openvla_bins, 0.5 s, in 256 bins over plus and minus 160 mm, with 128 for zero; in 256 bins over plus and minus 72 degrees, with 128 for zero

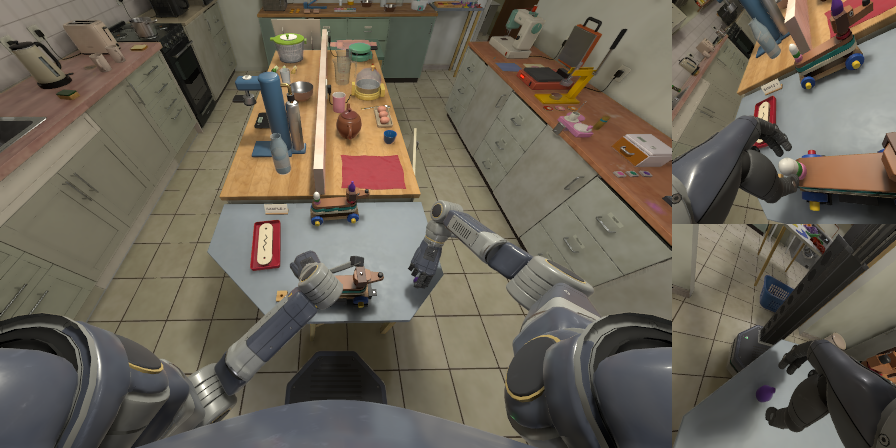R 295 176 771, 0 58 81, -42 74 -53, 57, tips 15 11 124, 24 83 126, 6 83 126, -10 41 66, -21 39 60. L -64 152 670, 2 58 82, 45 73 -52, 33, tips 15 -23 124, 24 -71 125, 6 -71 125, -10 -40 66, -22 -39 59. Base. Head 0 54. Camera 794, 0 -58 -82

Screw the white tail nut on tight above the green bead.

128 128 128 128 128 128 151 128 128 128 128 128 128 128 128 128 128 128 128 128 128 128 128 129 128 128 126 125 87 128 128 128 128 128 128 128 128 128 128 128 128 128 128 128 128 128 128 128 128
